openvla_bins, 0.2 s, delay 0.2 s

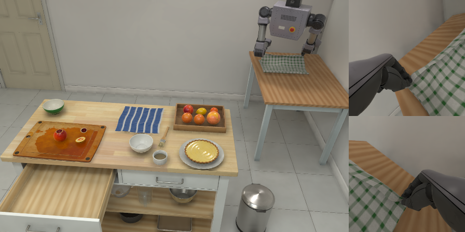R 1376 -662 3261, -17 76 63, -11 -65 75, 0, tips 14 39 125, 21 51 126, 5 50 124, -12 43 56, -28 40 51. L 954 -676 3266, 12 78 62, -33 62 -71, 0, tips 12 -46 123, 21 -50 125, 5 -60 123, -12 -43 56, -28 -40 50. Base. Camera 1452, 2 -81 -58

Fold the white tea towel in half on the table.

127 133 136 130 132 125 0 128 128 128 128 128 128 128 128 128 128 128 128 128 128 128 127 133 136 127 127 127 0 128 128 128 128 128 128 128 128 128 128 128 128 128 128 128 128 128 128
